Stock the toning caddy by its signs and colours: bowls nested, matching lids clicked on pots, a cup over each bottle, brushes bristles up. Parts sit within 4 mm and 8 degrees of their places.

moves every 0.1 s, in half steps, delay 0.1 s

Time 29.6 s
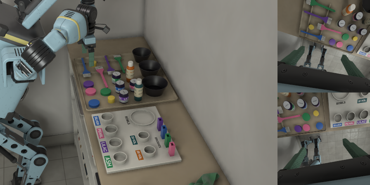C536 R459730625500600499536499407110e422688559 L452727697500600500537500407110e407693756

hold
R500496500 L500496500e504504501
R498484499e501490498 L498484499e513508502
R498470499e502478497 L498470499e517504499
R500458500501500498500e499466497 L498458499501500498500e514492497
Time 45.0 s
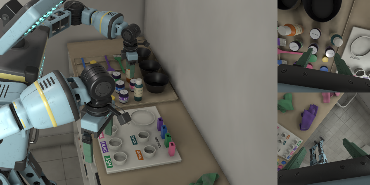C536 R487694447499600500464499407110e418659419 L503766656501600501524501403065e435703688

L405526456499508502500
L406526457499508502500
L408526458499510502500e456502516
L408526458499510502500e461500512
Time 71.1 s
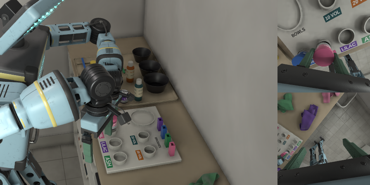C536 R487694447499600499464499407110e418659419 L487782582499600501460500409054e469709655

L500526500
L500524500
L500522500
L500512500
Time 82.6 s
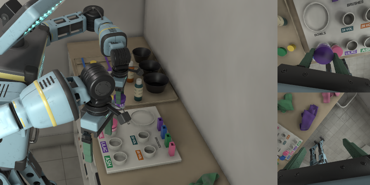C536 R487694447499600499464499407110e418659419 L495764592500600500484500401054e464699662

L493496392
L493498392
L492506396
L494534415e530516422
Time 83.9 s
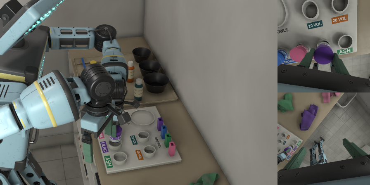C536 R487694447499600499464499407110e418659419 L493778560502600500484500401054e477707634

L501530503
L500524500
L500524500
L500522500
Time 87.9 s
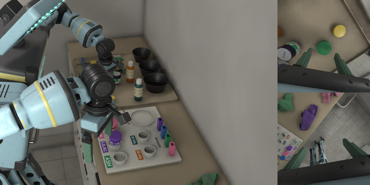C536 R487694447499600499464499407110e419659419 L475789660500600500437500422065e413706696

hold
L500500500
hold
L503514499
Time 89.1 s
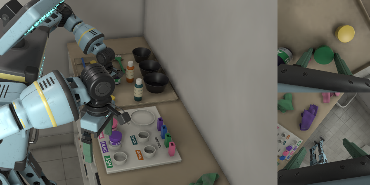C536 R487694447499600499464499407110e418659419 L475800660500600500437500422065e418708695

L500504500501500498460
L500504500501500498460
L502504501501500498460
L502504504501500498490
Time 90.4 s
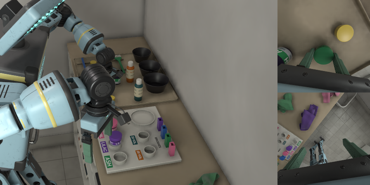C536 R487694447499600499464499407110e419659419 L475799660500600500437500422054e417708695

L509418516502494501500
L522428539499486502500
L538450562499480502500
L548468575499474502500
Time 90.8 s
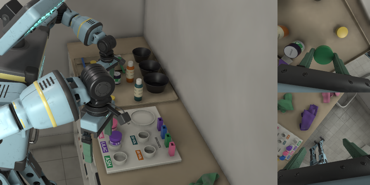C536 R487694447499600500464499407110e418659419 L478783664500600500441500419054e412705697

L548478575500474500500
L537486560500480500500
L526490541500486500500e515490496
L514496522501492498500
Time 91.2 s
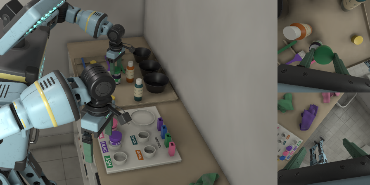C536 R487694447499600499464499407110e419659419 L487777679499600499456499410054e415704696

hold
L497504501
hold
hold
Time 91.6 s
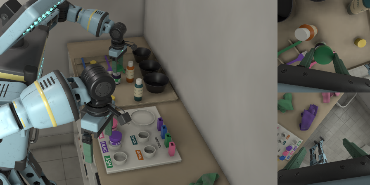C536 R487694447499600499464499407110e418658419 L489777682500600500459500409054e415703696

hold
L497518508
L493536517
L493540517
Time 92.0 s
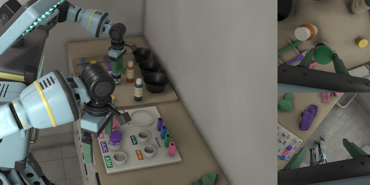C536 R487694447499600499464499407110e418658419 L488779683500600500459500409054e415703696

L497532512
L497526505
L499520502
L500512500
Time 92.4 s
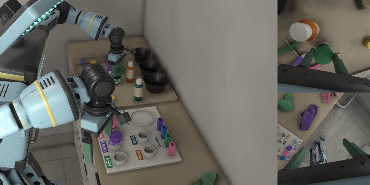C536 R487694447499600499464499407110e418658419 L488786685500600500459500409054e416705696

hold
hold
hold
L500510500
L500518500
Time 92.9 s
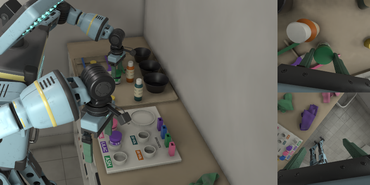C536 R487694447499600499464499407110e418658419 L488788685500600500459500409054e416705695

L500522500
L500522500
L498522499
hold
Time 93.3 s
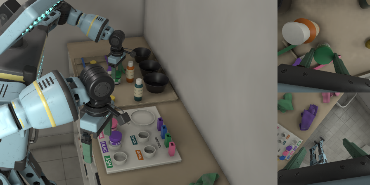C536 R486694447499600500464499407110e418658419 L488789685500600500459500409054e417706695

L497522501499500502500
hold
L498518499
L498494499
L498462499
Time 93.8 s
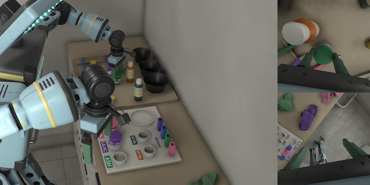C536 R487694447499600500464499407110e418658419 L488789685500600500459500409054e417706695

L502418501
L499394494
L499404468
L504426440
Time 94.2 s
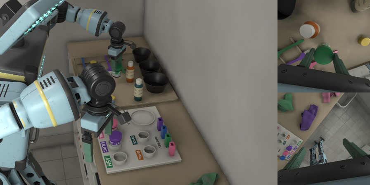C536 R487693447499600499464499407110e418658419 L488775685500600500459500409054e413703696

L509458415e525484495
L509484396e540486491
L509498388500500500500e550490486
L509498388
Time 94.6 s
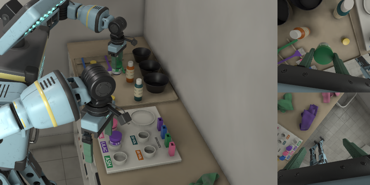C536 R487694447499600499464499407110e419659419 L489764668500600500459500409054e418700695

L507500389
L507500389
L508500390
L509500388e574488461
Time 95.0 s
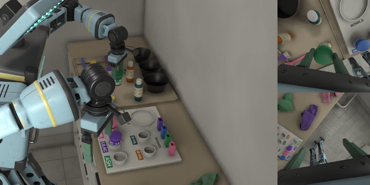C536 R487694447499600499464499407110e418659419 L491764644500600500459500409054e431699690

L509498388e577486453
L508498390e576490447
L508498390e573494441
L508500390e573496433
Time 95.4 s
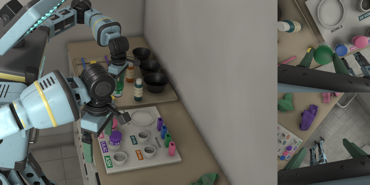C536 R487694447499600499464499407110e418659419 L493764619500600500459500409054e447697680

L509498388e570496427
L508500390e566500422
L510496391499500497500e560498417
L508498390e554500411
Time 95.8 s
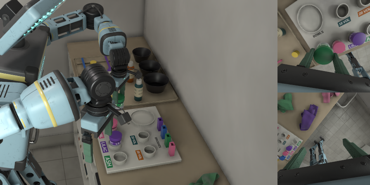C536 R487694447499600499464499407110e418659419 L495763595500600500459500409054e463696664

L508500390e549500408
L508500390e543500403
L507500389e538504400
L509496388e529502399
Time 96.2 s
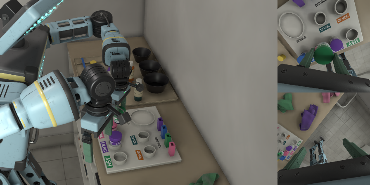C536 R487694447499600499464499407110e418659419 L497764571500600500459500409054e474696644

L508500390e523506397
L508504395e514508399
L505534412e508524412
L506562437e504538433
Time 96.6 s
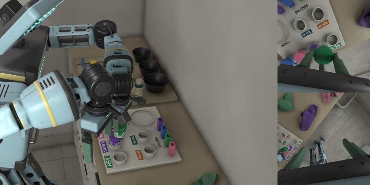C536 R487694447499600499464499407110e418659419 L498764548500600500459500409054e479697621

L505570467
L503558492
L501534503
hold
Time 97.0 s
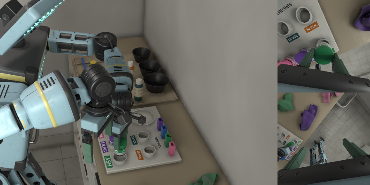C536 R487694447499600499464499407110e418659419 L499777538501600500459500409054e479705611

hold
hold
L502512501
L502524501
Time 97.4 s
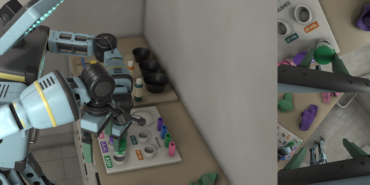C536 R487694447499600499464499407110e418659419 L499778539501600500459500409054e479706612

L500528500
L500526500
L500526500
L500522500
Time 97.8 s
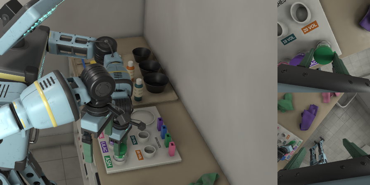C536 R487694447499600499464499407110e418659419 L499784539501600500459500409054e479710611

L500512500
hold
hold
L500502500500500500511
hold
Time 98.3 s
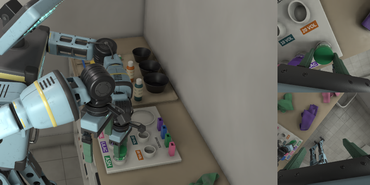C536 R487694447499600499464499407110e418659419 L499786539501600500459500409054e479711611

hold
hold
L499484502
L499456502e503468507
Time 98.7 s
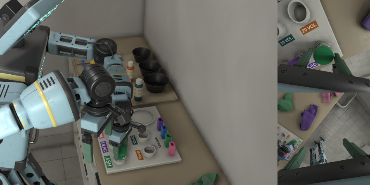C536 R487694447499600499464499407110e418659419 L499787539501600500459500409065e479712611

L499442523501504503460
L495448562503508507500
L493466594506512509500
L493486608507514512500
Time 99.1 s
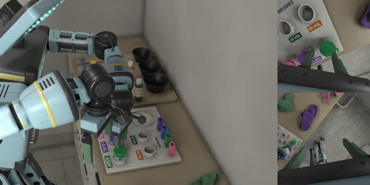C536 R487694447499600500464499407110e418659419 L499777545499600501457500410042e479705617

L494500614507514512500e486490587
L492504613507514512500e481490583
L492502613508516513500e478492579
L490504616508516513500e475496577
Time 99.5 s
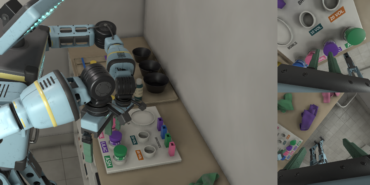C536 R487694447499600500464499407110e418659419 L497775569491599506447500415025e476702636

L491502614509516511500e472494575
L491500614509514511500e468492570
L487502614509514511500e466494566
L484502614509516511500e462492564
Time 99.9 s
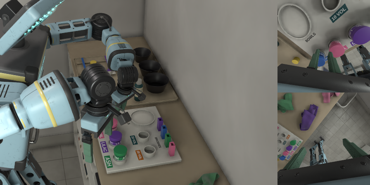C536 R487694447499600500464499407110e418659419 L495776594484598513438500422025e470701653

L482504613511516509500
L478502613511516509500
L472500611512516511500
L467500610512516511500
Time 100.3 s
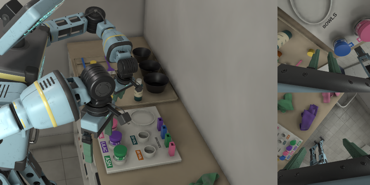C536 R487694447499600500464499407110e418659419 L491776619479595522429500430025e461700667

L465502611512516511500e447490551
L461502609513516509500e445490550
L458500607512516508500e438494550
L452504605512516511500e435502548
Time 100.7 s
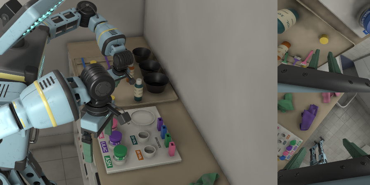C536 R487693447499600500464499407110e418659419 L483776643475591533420501439025e449699679

L451498602514516507500e432500544
L444504599514516507500e425504544
L440502597513516509500e420508541
L439498596514516507500e412508538
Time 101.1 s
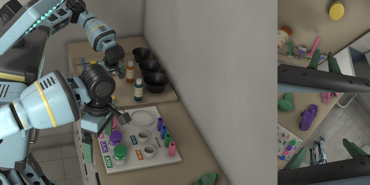C536 R487694447499600499464499407110e419659419 L472777665475586544414500450025e434699689

L437502595513516506500e410514531
L437502595513516506500e400522527
L439500596514516504500e396526520
L437502595516516506500
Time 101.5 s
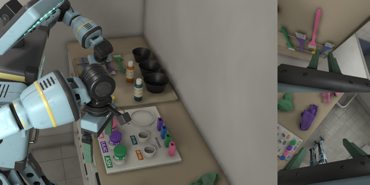C536 R487694447499600500464499407110e418659419 L459777686477580555408500461025e413702696

L441512588514516504500
L450534579512514503500
L464552558509510504500
L483558525
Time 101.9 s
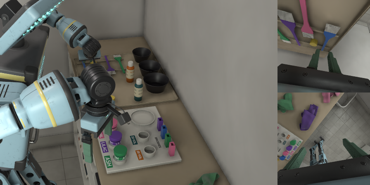C536 R487694447499600500464499407110e418659419 L446780705481574565404500471025e393707698

L499544504
hold
L501504498
L498500499
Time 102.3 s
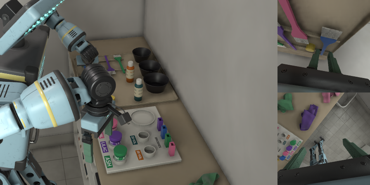C536 R487694447499600499464499407110e418659419 L444789709482572567404500474025e395707698

hold
L498502511
L492506531
L484512549
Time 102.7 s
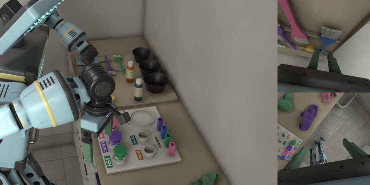C536 R487694447499600499464499407110e418659419 L443789709482572567404500473025e395707698

L479516560
L483524554501500498500
L494536527
L498538506
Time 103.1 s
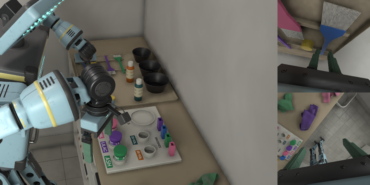C536 R487694447499600499464499407110e418659419 L440793721482572567404500473025e390707698

L501526498
L501512498
L501506498498500499482
hold
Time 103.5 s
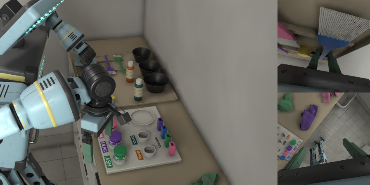C536 R487694447499600500464499407110e418659419 L439798722482571568404500473025e394708698

hold
hold
L506506502
hold
hold
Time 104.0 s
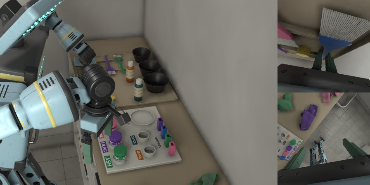C536 R487694447499600500464499407110e418659419 L439798721481571567404500473011e394708698

L507478500
L512450493497498498500
L520440466489488498500
L534448434482480495500
